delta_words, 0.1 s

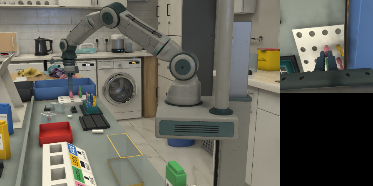R -371 303 1539, 0 100 0, -30 0 95, 8. Base. Camera 381, 0 21 98, 100 1 0

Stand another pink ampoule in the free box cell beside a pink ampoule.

R up 1 tipaway 0 close 1 B500500500
